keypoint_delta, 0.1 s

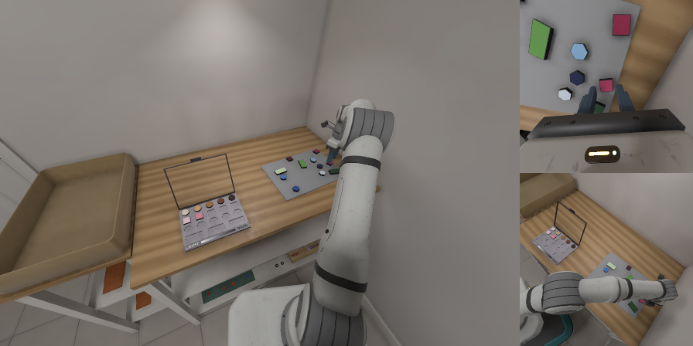R 349 565 702, -1 100 0, 72 1 69, 36. Base. Camera 1408, 0 69 73, 100 0 0

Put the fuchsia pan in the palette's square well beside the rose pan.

R500503500500500501500499501 B500500500
